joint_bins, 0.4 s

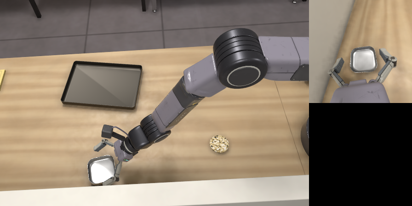R joints -45 77 75 152 30 15, 438 507 40, 39 72 -57, 88 -47 0, 92. Camera 113 595 792, 39 -37 -84, -73 -68 -4

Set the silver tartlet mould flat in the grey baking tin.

128 139 116 127 128 129 255
